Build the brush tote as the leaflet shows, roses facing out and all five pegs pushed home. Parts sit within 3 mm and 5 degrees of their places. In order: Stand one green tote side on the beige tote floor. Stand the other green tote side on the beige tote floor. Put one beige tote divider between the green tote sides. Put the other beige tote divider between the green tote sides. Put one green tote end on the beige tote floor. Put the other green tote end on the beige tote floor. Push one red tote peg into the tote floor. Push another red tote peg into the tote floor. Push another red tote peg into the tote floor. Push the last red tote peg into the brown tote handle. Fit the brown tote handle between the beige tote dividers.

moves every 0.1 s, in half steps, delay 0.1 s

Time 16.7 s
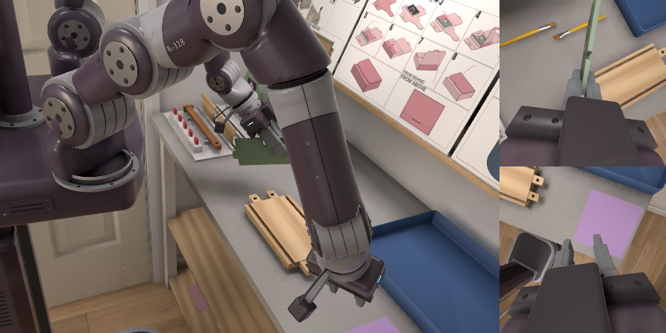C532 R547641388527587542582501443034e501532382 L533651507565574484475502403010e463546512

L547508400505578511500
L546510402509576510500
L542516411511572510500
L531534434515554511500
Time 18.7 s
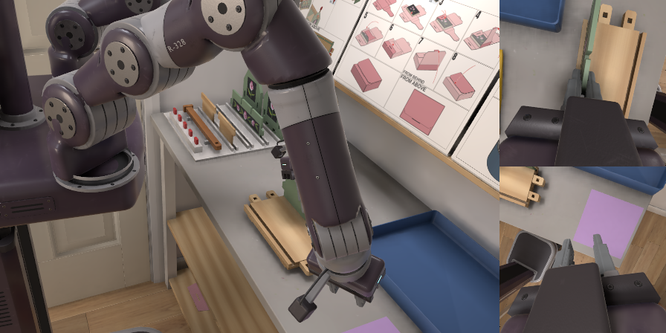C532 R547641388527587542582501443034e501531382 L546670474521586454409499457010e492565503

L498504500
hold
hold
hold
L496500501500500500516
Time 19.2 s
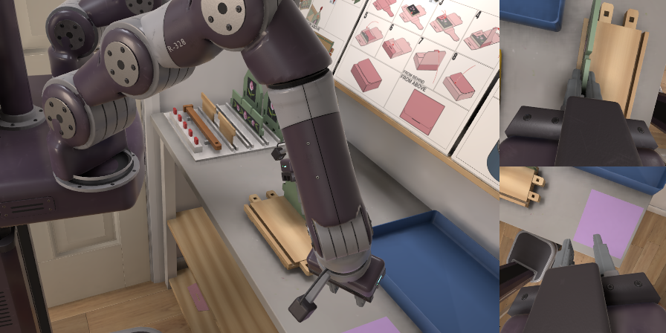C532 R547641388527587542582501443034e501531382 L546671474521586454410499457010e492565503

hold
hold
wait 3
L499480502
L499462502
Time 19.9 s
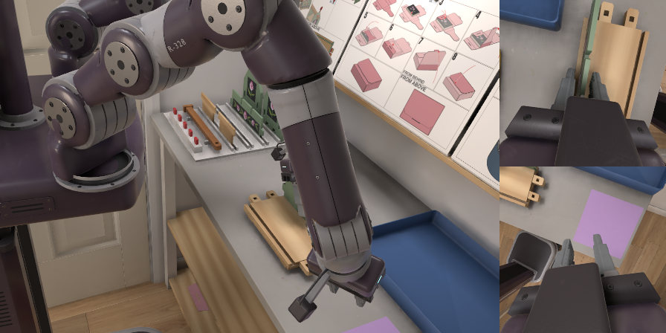C532 R547641388527587542582501443034e501531382 L546671474521586454410499457026e492566503

L498440500
L495432505
L488438536
L477454574
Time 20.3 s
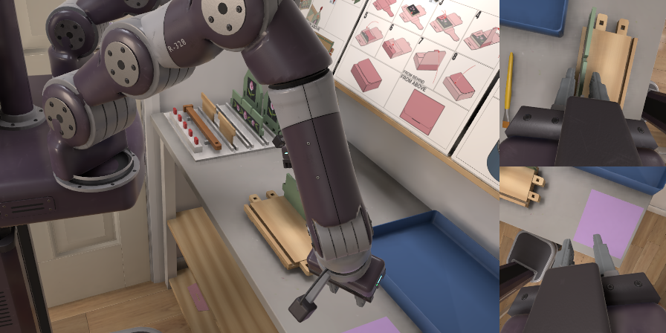C532 R547641388527587542583501444034e501531382 L546661474521586454410499457026e490556503

L468474603502502500500
L464490618501502498500
L461498623
L459500626500500500503
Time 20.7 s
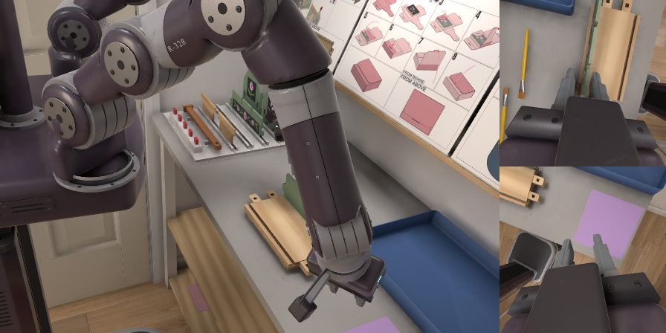C532 R547641388527587542583501444034e501531382 L541654493522586455409501458026e486549515

L459500626502500500500
L461500625
L461500625
L461500625501502498500
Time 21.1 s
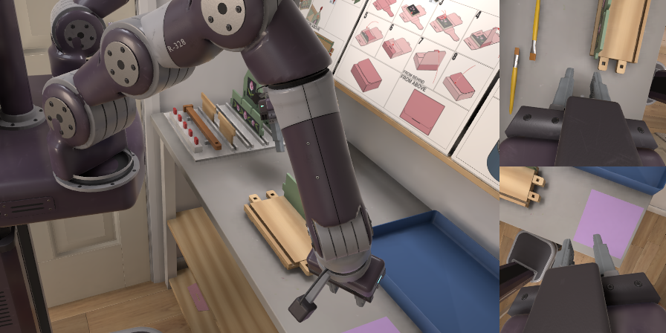C532 R547641388527587542582501443034e501531382 L533654522523586455410502457029e480549535

L461500625
L461500625
L461502623502500500500
L461500625
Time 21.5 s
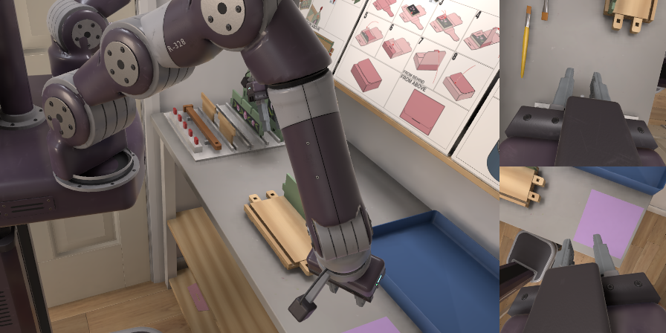C532 R547641388527587542582501443034e501532382 L525654548524586455409503458029e473553550

L461500625501500498500
L461500625501500498503
L461500625
L463500625502500500500
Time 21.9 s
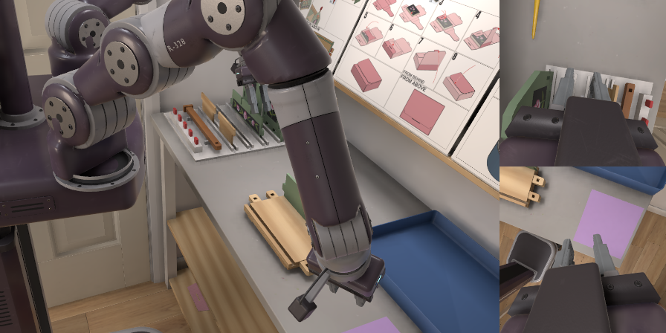C532 R547641388527587542582501443034e501531382 L519654571525586455409505458029e468558560

L466504618
L468508603501500498500
L476520570
L488528534
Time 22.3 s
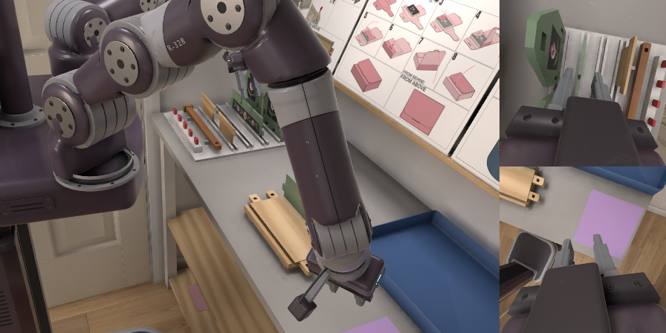C532 R547641388527587542582501443034e501531382 L512655595526585455409506459032e461574570

L494522510
L498508500502498500500
hold
hold
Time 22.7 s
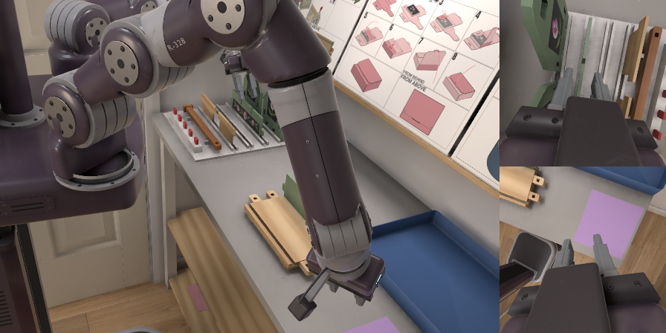C532 R547641388527587542582501443034e501531382 L510659599527585455409506458032e460583572

L498514500504500501497
L500534498507500502495
L499550494510500506500
L500554494512500505500
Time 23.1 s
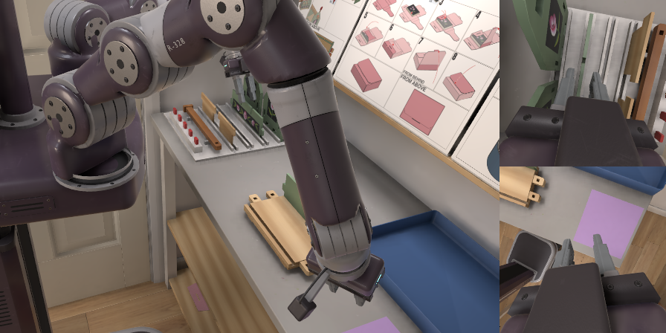C532 R547641388527587542582501443034e501531382 L510663599526587458409507458027e460584572

L499546496511498503500
L499532496509498502500
L500516498
hold
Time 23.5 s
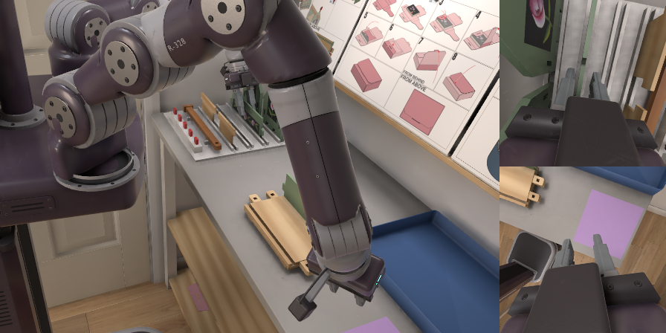C532 R547641388527587542582501443034e501531382 L511672598523590464409507458027e462587570

hold
hold
L498498499500500500473
hold
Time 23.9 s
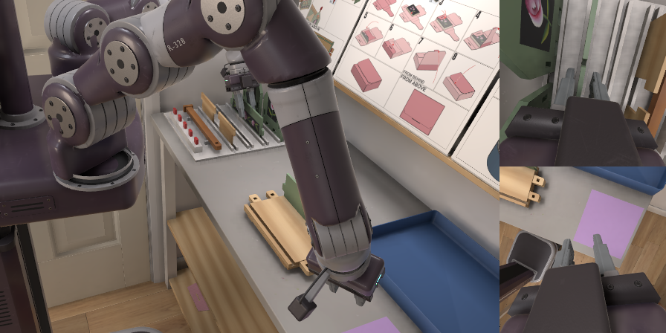C532 R547641388527587542582501443034e501531382 L511673598523591465409507458027e462587570

hold
hold
L498494499
L496480499
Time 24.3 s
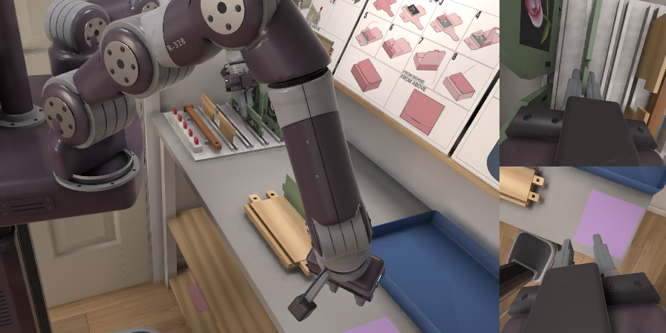C532 R547641388527587542582501443034e501531382 L511673598523591465409507458010e462587570

L495462497
L493438496
L493424496
L493418496
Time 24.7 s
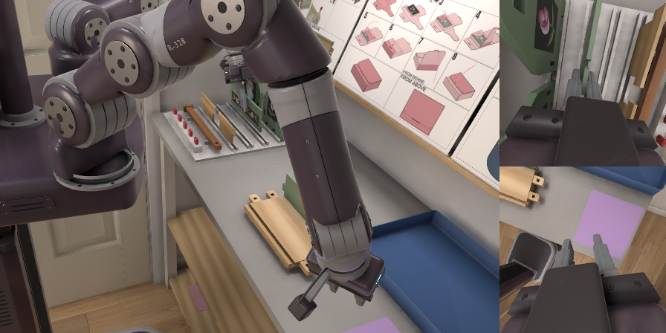C532 R547641388527587542582501443034e501531382 L510664598524591465410507458010e462578570

L493424496
L493442498
L496464499
L496482499
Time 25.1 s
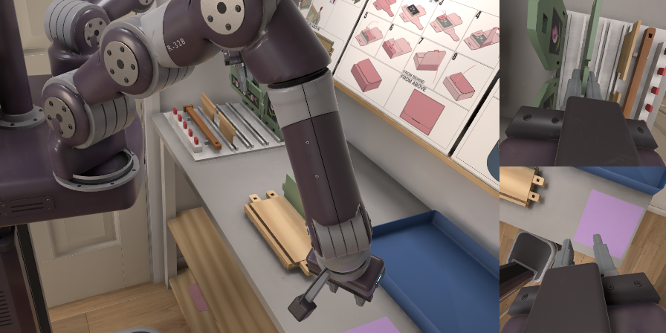C532 R547641388527587542582501443034e501531382 L509651598523591465409507458010e461565569

L498492499
hold
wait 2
L499498486
L500498469
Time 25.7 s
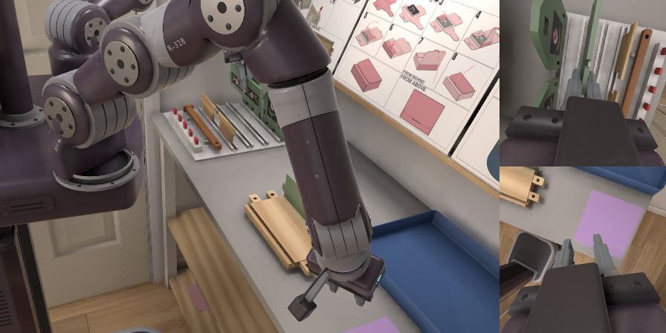C532 R547641388527587542582501443034e501531382 L509650598523591465409507458010e460564569

L504496441500500502500
L508496416
L510496390
L512498373499502502500
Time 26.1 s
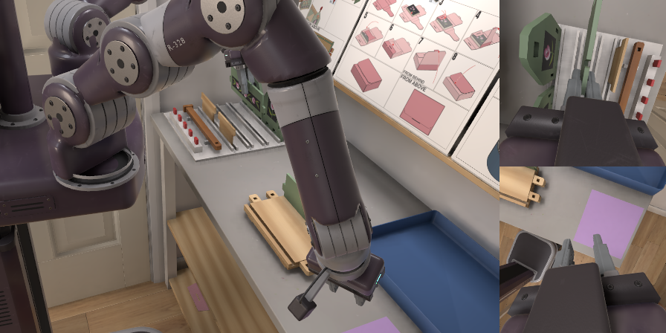C532 R547641388527587542582501443034e501531382 L511650584523591465410506458010e463552560

L512498367
L512498365497500503500
L512496365
L512496365496500501500
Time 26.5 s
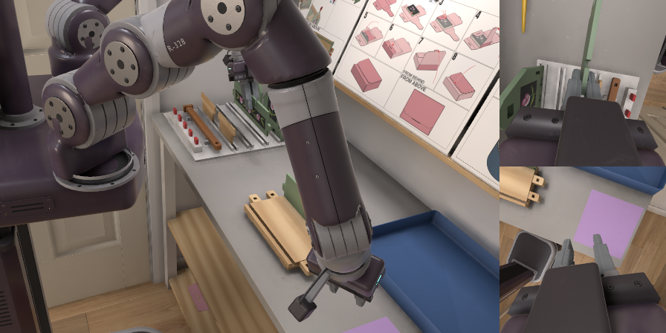C532 R547641388527587542582501443034e501531382 L513650559521591465409505458010e467544550

L512496367
L512498367496500501500
L512500365
L513502365497500503500
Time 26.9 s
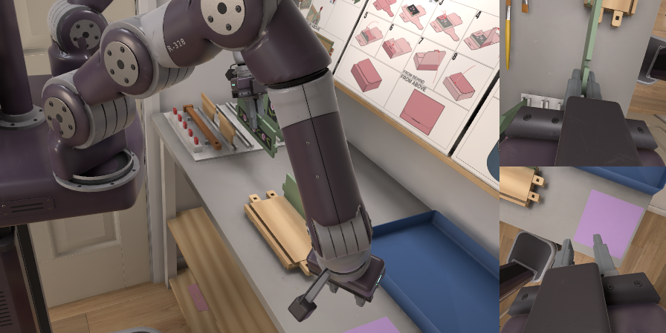C532 R547641388527587542582501443034e501531382 L516650531520591464410503458010e471538535

L514504367
L514510367
L516516368
L517520370496500501500
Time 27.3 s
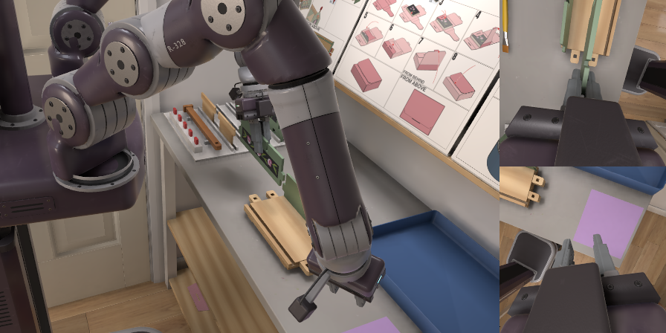C532 R547641388527587542582501443034e501531382 L519651503518592464410501457010e476537518

L517522370
L517524370496500501500
L515530381
L513536398
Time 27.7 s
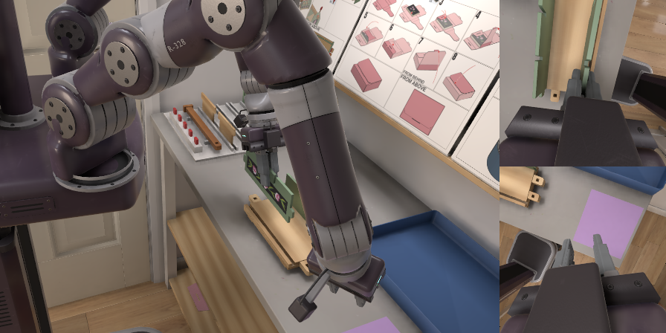C532 R547641388527587542582501443034e501531382 L523658473516592463410499457010e481544496

L509540438
L504540476
L500526498
hold
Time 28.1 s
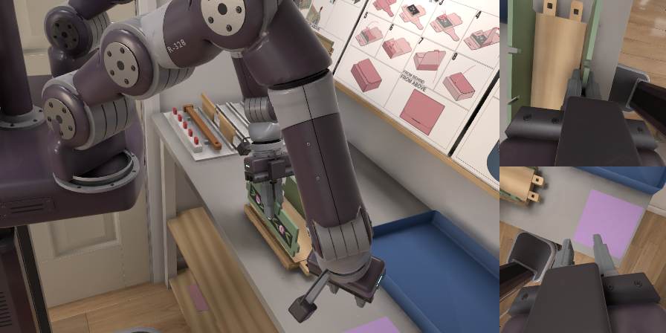C532 R547641388527587542582501443034e501531382 L524665462516591463410499457010e483550491

L500498500
hold
hold
L499502502
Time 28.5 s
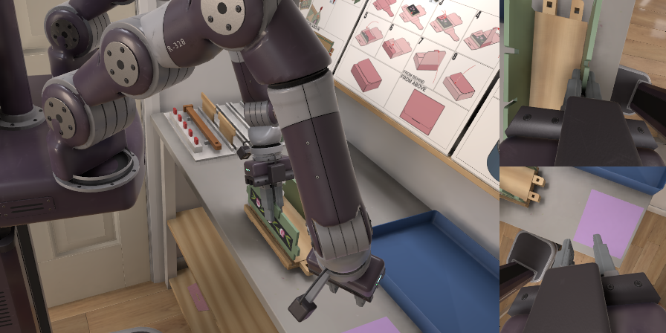C532 R547641388527587542582501443034e501531382 L524667462517591462410499457010e484552491

L499506502
L499506502
L498504500
L498504500
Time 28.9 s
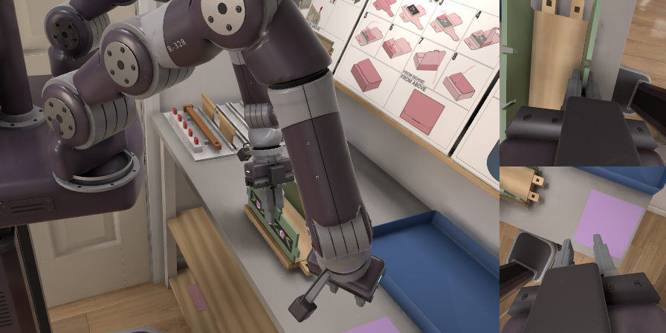C532 R547641388527587542582501443034e501531382 L525668462517591462410499457010e484553491

L496506501
L496508501
L496508501
L498508500
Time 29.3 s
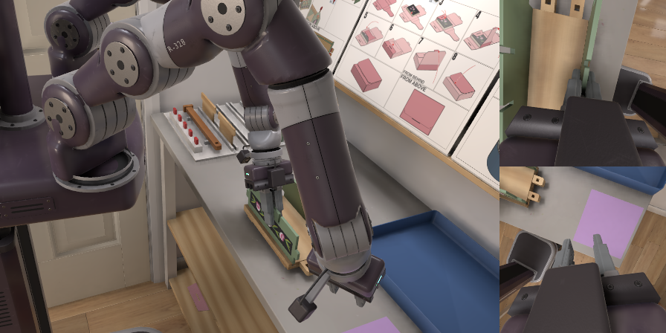C532 R547641388527587542582501443034e501531382 L524670462517591462410499457010e484555491

L499506502
hold
hold
hold
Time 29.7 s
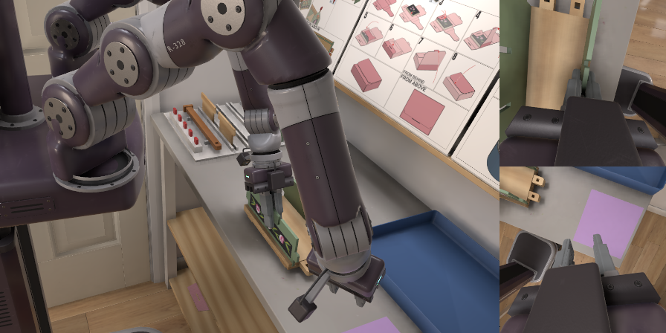C532 R547641388527587542582501443034e501531382 L525671462517591462410499457010e485555491

L498500500500498500516
hold
L498498500500500500500
hold
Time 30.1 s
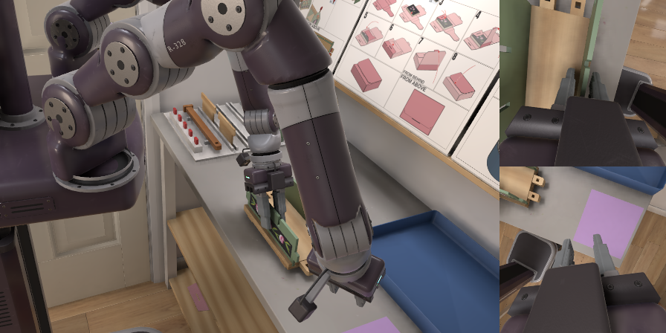C532 R547641388527587542582501443034e501531382 L525671462517591463410499457026e485556491

L496498501
hold
hold
hold
L498482500
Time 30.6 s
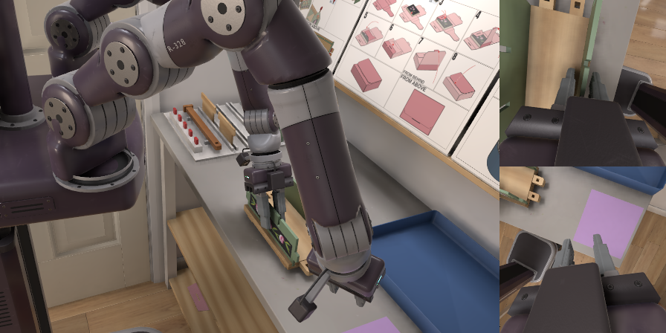C532 R547641388527587542582501443034e501531382 L524671462517591463410499457026e485555491

L498462500
L498442500
L495432505
L486440536
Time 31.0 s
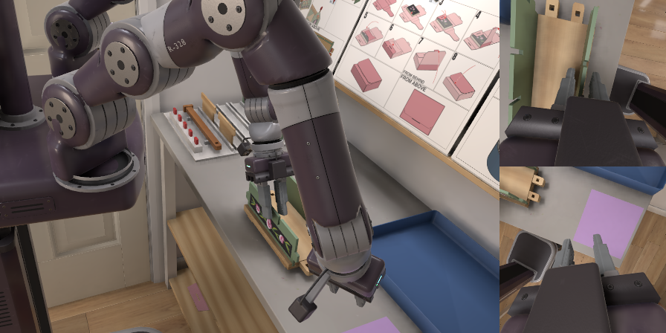C532 R547641388527587542582501443034e501531382 L524661462517591463410499457026e482546491

L479456573498502500500
L470478604
Re502502500 L466494618498500499500e481492579
L465504622498500499500
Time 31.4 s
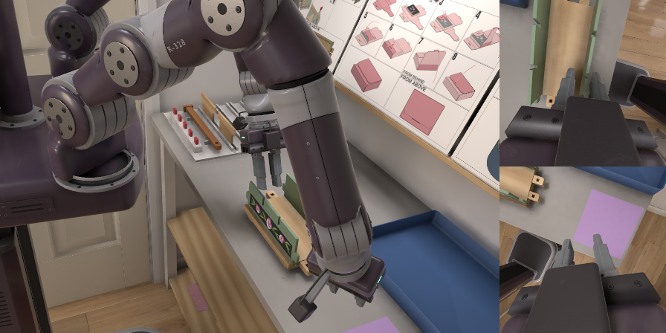C532 R547641388527587542583501444034e501531382 L521655478517591461410499457026e479540500

L465504622498500499500
L463502623498500500500
L465502624498500500503
L465504624
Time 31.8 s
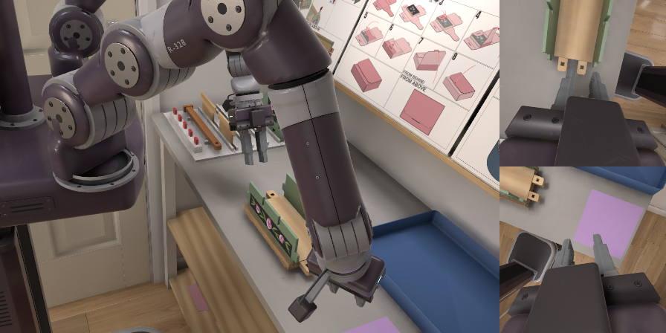C532 R547641388527587542583501444034e501531382 L514655503519589459410499457026e475540518

L465504624498500499500
L463502623
L465502624498500499500
L465504624
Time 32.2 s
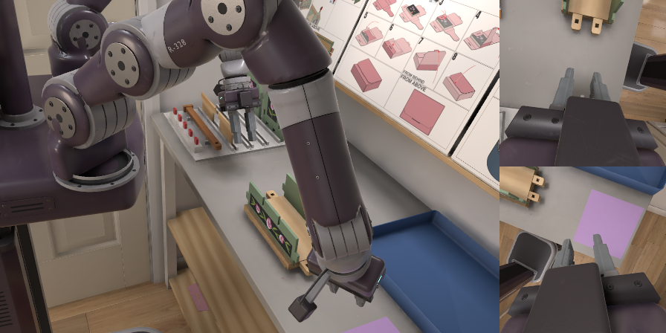C532 R547641388527587542583501444034e501532382 L507655532520588456410500457029e469542541

L465504624500502500500
L465502624500500500500
L465502622498500499500
L467506615
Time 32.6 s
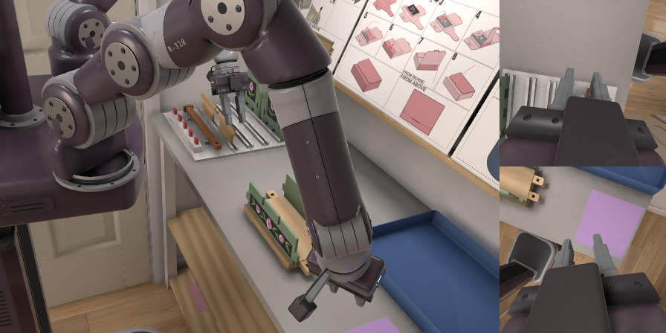C532 R547641388527587542583501444034e501532382 L501656554521587455409500458029e464545552

L470512602
L480520569500500500500
L488528534
L495520512
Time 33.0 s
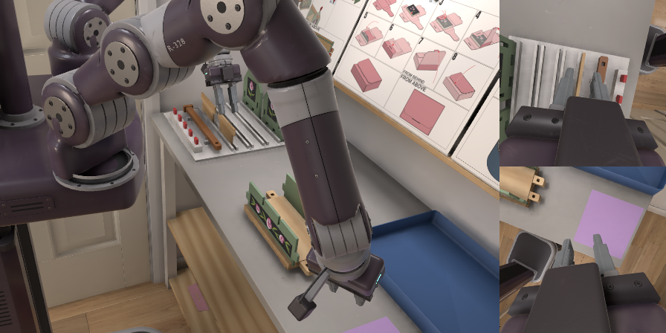C532 R547641388527587542582501443034e501531382 L496659572521586453409500458029e458553563

hold
L498500500
hold
L498502500
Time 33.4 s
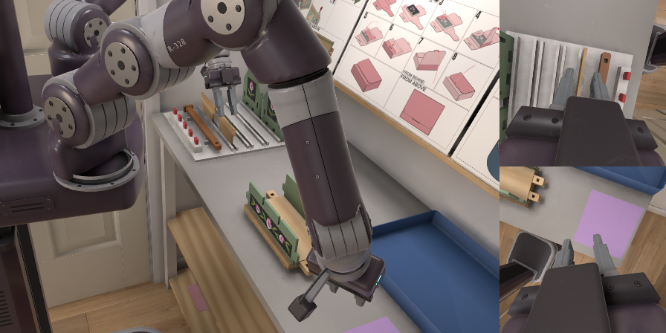C532 R547641388527587542582501443034e501531382 L496661573521586454409500458029e458556565

L498516500
L498532500500500500496
L498546499
L498552500
